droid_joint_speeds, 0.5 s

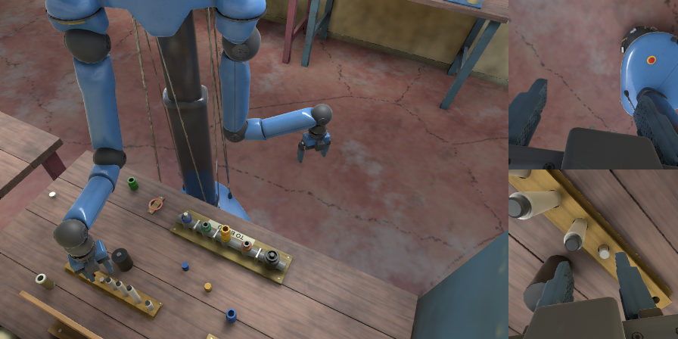R joints 4 18 91 3 -105 -30, 555 -237 89, 7 4 -100, 46 -89 -1, 46. L joints 85 -9 122 0 -113 -70, 105 500 80, 0 0 -100, 26 -97 0, 94. Torso joints 773. Base. Camera 986 176 1135, -61 7 -79, 7 100 3

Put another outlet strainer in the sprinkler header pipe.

[0.02, 0.08, -0.25, -0.07, 0.04, -0.07, 0.51, 0.00, 0.00, 0.00, 0.00, 0.00, 0.00, 0.00, 0.000, 0.000, 0.000, 0.000]
